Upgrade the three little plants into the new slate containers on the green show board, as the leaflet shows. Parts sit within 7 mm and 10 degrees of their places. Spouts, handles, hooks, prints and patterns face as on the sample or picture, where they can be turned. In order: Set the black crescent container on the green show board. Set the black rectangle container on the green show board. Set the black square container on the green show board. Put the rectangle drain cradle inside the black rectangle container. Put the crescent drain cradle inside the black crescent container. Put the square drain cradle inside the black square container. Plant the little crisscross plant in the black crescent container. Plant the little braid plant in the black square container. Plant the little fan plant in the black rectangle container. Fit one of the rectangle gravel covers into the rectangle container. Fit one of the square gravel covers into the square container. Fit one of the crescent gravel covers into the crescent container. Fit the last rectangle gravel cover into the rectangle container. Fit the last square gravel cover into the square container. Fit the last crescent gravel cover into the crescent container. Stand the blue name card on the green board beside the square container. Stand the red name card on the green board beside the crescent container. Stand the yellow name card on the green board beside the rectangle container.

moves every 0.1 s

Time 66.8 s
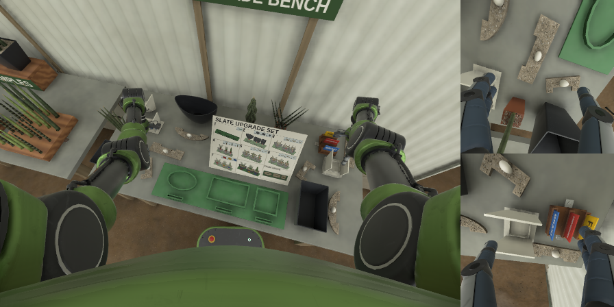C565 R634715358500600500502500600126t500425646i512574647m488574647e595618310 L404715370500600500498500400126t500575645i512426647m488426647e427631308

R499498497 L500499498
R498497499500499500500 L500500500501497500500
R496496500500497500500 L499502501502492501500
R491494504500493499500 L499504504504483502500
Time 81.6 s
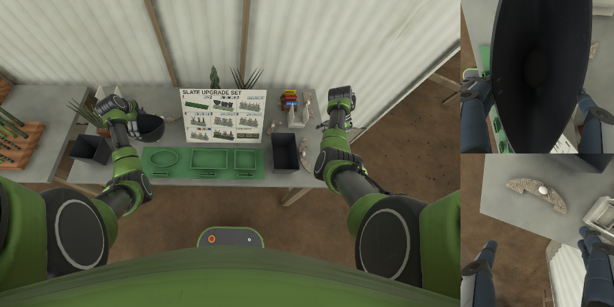C565 R619707368508600504454500589126t500425646i512574647m488574647e577635301 L394704384500600500507500600117t500569646i512434647m488435647e428646287

hold
hold
hold
hold
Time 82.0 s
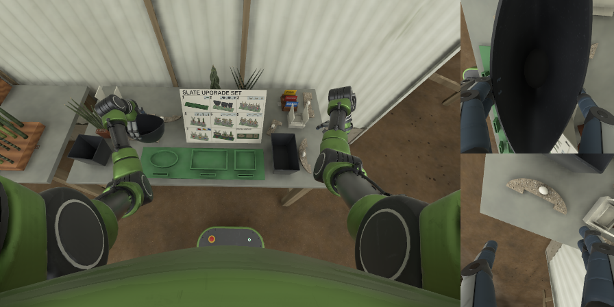C565 R619707367507600505454499589126t500425646i512574647m488574647e577636300 L394704384500600500507500600117t500569646i512434647m488435647e428646287

hold
hold
hold
hold
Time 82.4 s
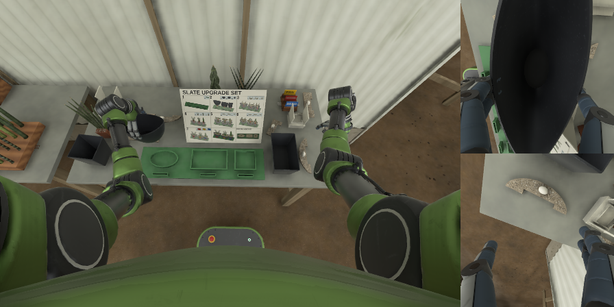C565 R619707367507600504454500589126t500425646i512574647m488574647e577635300 L394704384500600500507500600117t500569646i512434647m488435647e428646286

hold
Rt500498499i500502499m500502499
Rt500492496i500508496m500508496
Rt500482490i500518490m500518490
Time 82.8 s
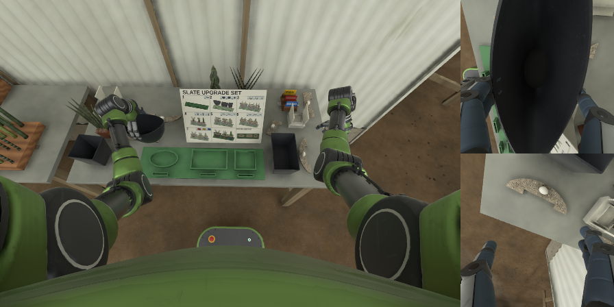C565 R619707367507600504454500589126t500423644i512576646m488576646e577635301 L394704384500600500507500600117t500569646i512434647m488435647e428646287

Rt500477484i500524485m500524485
Rt500480485i500521485m500521485
Ri500513490m500513490
hold
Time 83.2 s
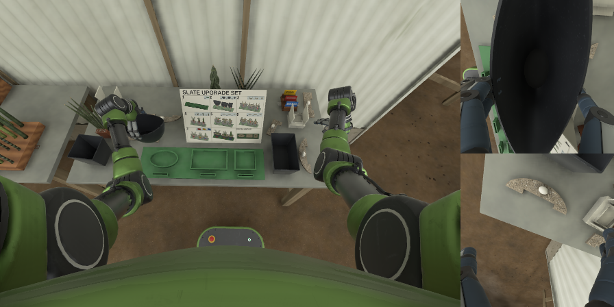C565 R619707367508600504454500589126t500399628i512600630m488600630e577635300 L394704384500600500507500600117t500569646i512434647m488435647e428646287

hold
hold
R497499499500498500500t500509506i500491505m500491505 L502499497
R492499498500496500500t500513509i500487508m500487508 L504500494
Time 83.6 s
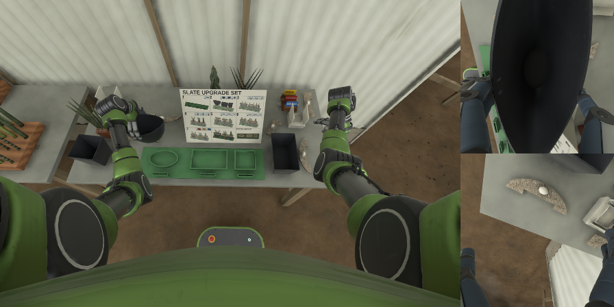C565 R619707367507600504453500588126t500402630i512597632m488597632e577635300 L394704383500600500507500600117t500569646i512434647m488435647e428646287

R484500497501491499500t500513509i500487508m500487508 L509502487500499500500
R476501496501486499500t500511508i500488508m500488508 L513503481
R465501494502479498500t500503502i500497502m500497502 L520505471500498500500
R456501493503473498500t500512506i500491505m500491505 L526507463
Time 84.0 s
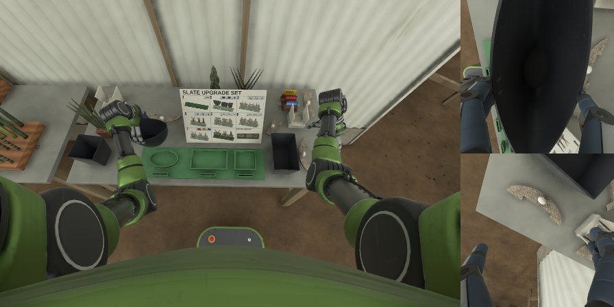C565 R610707366508599507438499578126t500413638i512586639m488586639e572640295 L399705377500600500505500600117t500569646i512434647m488435647e431649280

R448501490504469498500t500502501i500499501m500499501 L531510455500498500500
R445501489505467497500t500510505i500492504m500492504 L534512452500498500500
R444501488505466497500t500498500i500500501m500500501 L530515457500498500500
R444501488506466497500t500504502i500496502m500496502 L523518467500498500500t500480504i500522503m500522503
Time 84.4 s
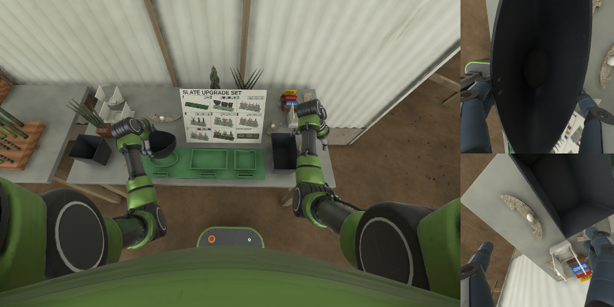C565 R592708364507599515413499549126t500419642i512581642m488581642e562650280 L409710362500600500503500600117t500569646i512435647m488435647e439655265

R445503488506465497500t500513505i500489505m500489505 L513517481
R447505488506466498500t500498499i500501500m500501500 L506515491
R453510488505470498500 L502509497
R461514489505475499500
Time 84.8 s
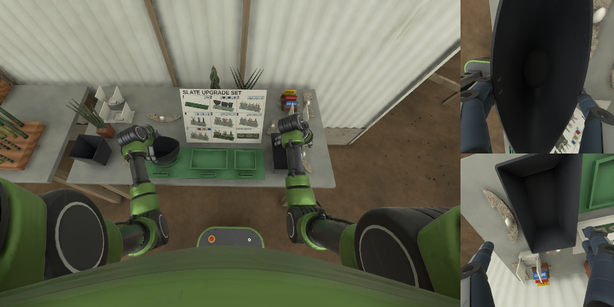C565 R576709361503597523401499516126t500421642i512579643m488579643e556655265 L412715359500600500502500600117t500570646i512435647m488435647e441656260

R475516492503484499500
R488514495502492500500i500501499m500501499
R497509498
hold
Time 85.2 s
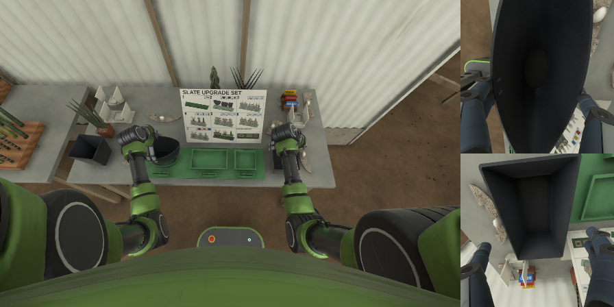C565 R569715359501597526400500502126t500417641i512582642m488582642e556656259 L412715359500600500502500600117t500570646i512435647m488435647e441656260

hold
hold
hold
R501503499 L500500499
R501507499 L501503499
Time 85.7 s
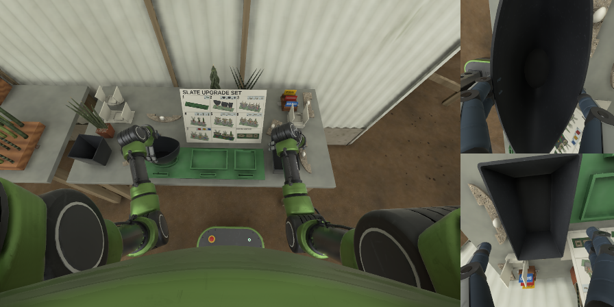C565 R569715359500597526400500502126t500417641i512582642m488582642e556656259 L412715359500600500502500600117t500570646i512435647m488435647e441656260

R501514499 L501506499
R501520499 L501509500501500500500
R501522498 L501510500
R501520498 L500510499
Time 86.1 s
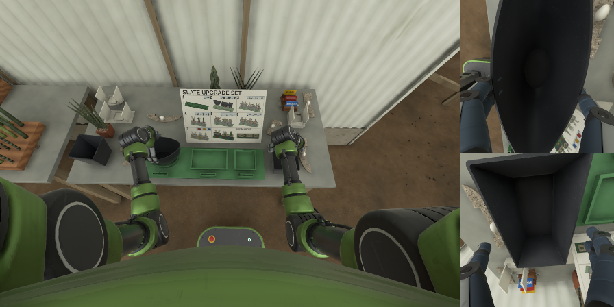C565 R570721360500597526400500502126t500417641i512582642m488582642e556655260 L412718359500600501502499600117t500570646i512435647m488435647e441656260

R501517498 L500509499
R500514499 L500507499
R500510499 L500505499
R500507499 L500504499
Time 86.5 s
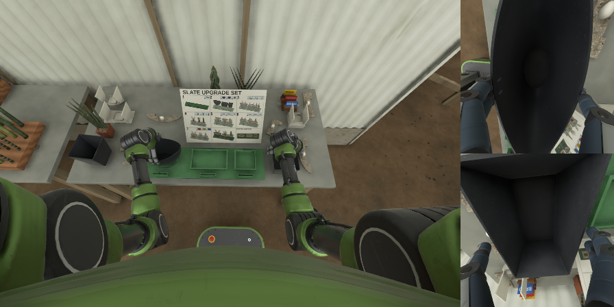C565 R570726359500597526400500502126t500417641i512582642m488582642e556655260 L412722359500600501502499600117t500570646i512435647m488435647e441656260

hold
hold
hold
Rt500503502i500496502m500496502 Lt500485504i500516503m500516503
Rt500504503i500496503m500496503 Lt500495501i500505501m500505501
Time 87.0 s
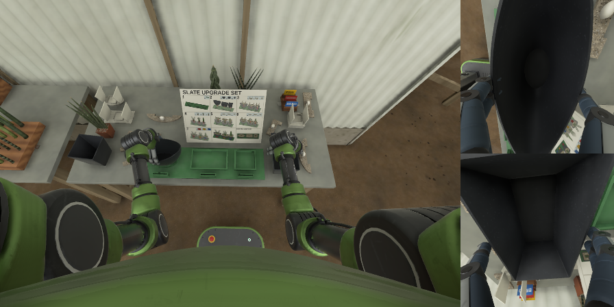C565 R570727359500597526400500502126t500417641i512582642m488582642e556655261 L412722359500600501502499600118t500570646i512435647m488435647e441656261

Lt500501500i500499500m500499500
Rt500505503i500496503m500496503 Lt500502500i500498500m500498500
Rt500507502i500494502m500494502 Lt500502501i500497500m500497500
Rt500507502i500493502m500493502 Lt500503500i500496500m500496500
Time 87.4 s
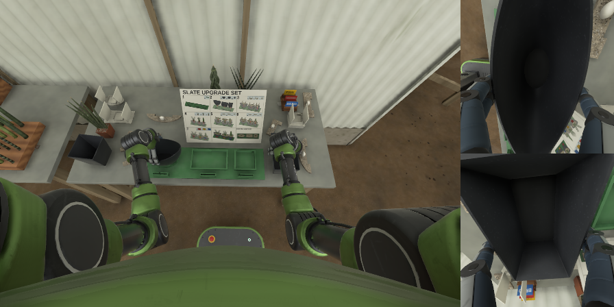C565 R570727359500597526400500502126t500424645i512576646m488576646e556655261 L412722359500600501502499600124t500573645i512432646m488432646e441656261

Rt500499500i500496501m500494501 L501500499t500511495i500485496m500485496
Rt500498500i500502500 Lt500516491i500485494m500485494
Rt500511504i500492503m500494503 Lt500510494
Rt500523506i500485505m500489504 Lt500503498
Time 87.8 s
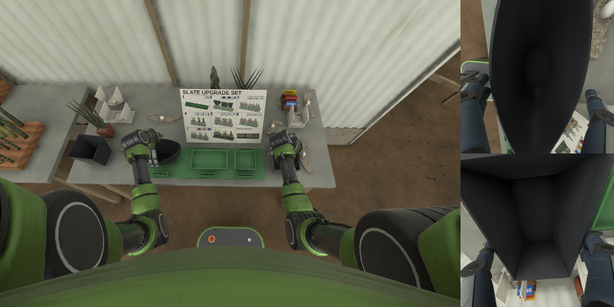C565 R570727359501597526400500502126t500424645i512575646m488571647e556655261 L412722359500600501502499600126t500587639i512418642m488418642e441656261

Rt500530506i500478506m500483505
R500500499500499500500t500526505m500480505
R500500499i500479505 L500498499
R500497499t500522505m500479505 L500495499
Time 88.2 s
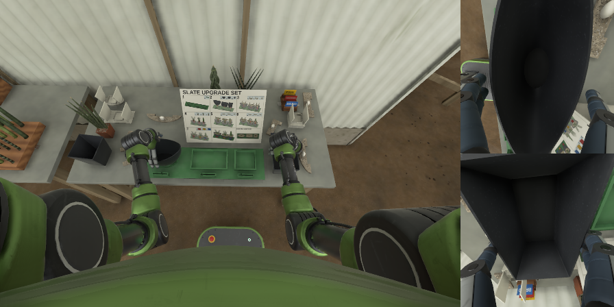C565 R570727360501597526400500502124t500430646i512572647m488571647e555655261 L412722360500600501502499600126t500586639i512416641m488416641e441656261

R499493499 L499490499
R495485499501498500500 L499480499
R488478499501494500500 L497471499
R472473498500486500500t500524505i500482505 L481465499499501503500
